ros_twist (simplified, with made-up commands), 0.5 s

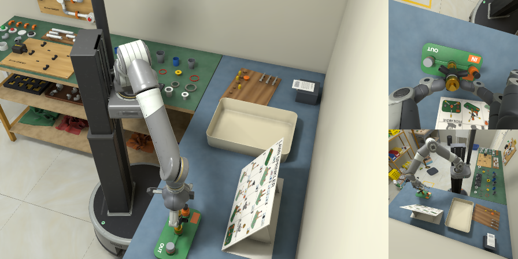R 274 -561 148, 0 3 -100, 15 99 3, 28, tips 0 -28 158, 30 123 158, 0 24 160, -30 125 157. Base. Camera 337 -1371 1413, 0 70 -71, 100 -1 0

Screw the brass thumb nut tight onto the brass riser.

twist: {linear: {x: 0.000, y: -0.001, z: 0.000}, angular: {x: 0.00, y: 0.00, z: -0.61}}
gripper: {position: 0.010}
thumb: {thumb_x: 0.000, thumb_y: 0.009, thumb_z: -0.006}
index: {index_x: 0.000, index_y: -0.016, index_z: 0.013}
middle: {middle_x: 0.000, middle_y: -0.025, middle_z: -0.012}
ring: {ring_x: 0.000, ring_y: -0.013, ring_z: 0.012}
cmd_vel: {linear: {x: 0.000, y: 0.000}, angular: {z: 0.000}}
